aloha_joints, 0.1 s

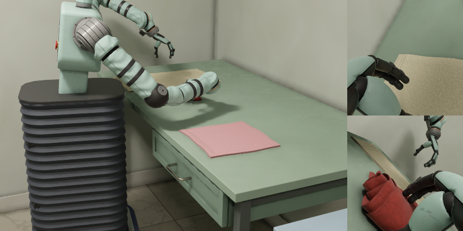R joints 46 21 -33 72 127 -82 -54, 473 20 829, -10 52 -85, -16 84 53, 58, tips 13 6 104, 17 78 105, 3 76 105. L joints 44 106 -54 126 82 -37 42, 431 362 933, 0 0 -100, -96 30 0, 54, tips 13 -6 104, 18 -73 105, 3 -73 105. Torso joints 232. Base. Camera -10 -1937 1445, 20 92 -33, 98 -21 0
[0.772, 1.858, -0.945, 2.192, 1.432, -0.640, 0.728, 0.67, 0.013, -0.006, 0.104, 0.018, -0.073, 0.105, 0.003, -0.073, 0.105, 0.798, 0.371, -0.580, 1.259, 2.210, -1.423, -0.949, 0.72, 0.013, 0.006, 0.104, 0.017, 0.078, 0.105, 0.003, 0.076, 0.105, 0.232, 0.000, 0.000, 0.000]

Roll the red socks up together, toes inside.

[0.772, 1.858, -0.945, 2.191, 1.433, -0.639, 0.727, 0.67, 0.013, -0.005, 0.104, 0.018, -0.073, 0.105, 0.003, -0.073, 0.105, 0.799, 0.361, -0.584, 1.252, 2.201, -1.417, -0.954, 0.61, 0.013, 0.011, 0.104, 0.017, 0.073, 0.105, 0.003, 0.071, 0.105, 0.232, 0.000, 0.000, 0.000]
